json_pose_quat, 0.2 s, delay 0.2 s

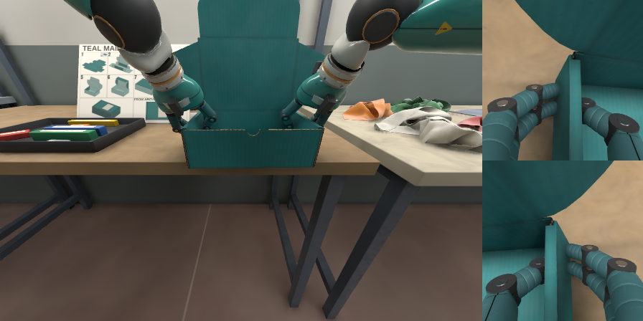R 594 -139 842, 58 16 -80, 4 -98 -17, 4, tips 0 -11 145, 12 9 146, -12 11 147. L 585 103 840, 60 -15 -79, 0 -98 18, 5, tips 0 11 145, 12 -10 146, -12 -12 146. Base. Head 0 28. Camera 190 0 963, 88 0 -47, 0 -100 0
{"right": {"position": [0.594, -0.139, 0.842], "rotation": [0.088, -0.948, 0.008, -0.306], "gripper": 0.004, "thumb": [0.000, -0.011, 0.145], "index": [0.012, 0.009, 0.146], "middle": [-0.012, 0.011, 0.147]}, "left": {"position": [0.585, 0.103, 0.840], "rotation": [0.087, 0.945, 0.030, 0.313], "gripper": 0.005, "thumb": [0.000, 0.011, 0.145], "index": [0.012, -0.010, 0.146], "middle": [-0.012, -0.012, 0.146]}, "base": [0.000, 0.000, 0.000], "head": [0.000, 0.490]}

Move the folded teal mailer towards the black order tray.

{"right": {"position": [0.594, -0.140, 0.842], "rotation": [0.162, -0.938, 0.031, -0.305], "gripper": 0.000, "thumb": [0.000, 0.004, 0.138], "index": [0.012, 0.000, 0.143], "middle": [-0.012, -0.003, 0.141]}, "left": {"position": [0.585, 0.104, 0.841], "rotation": [0.161, 0.935, 0.055, 0.310], "gripper": 0.000, "thumb": [0.000, -0.003, 0.137], "index": [0.012, -0.001, 0.142], "middle": [-0.012, 0.001, 0.141]}}
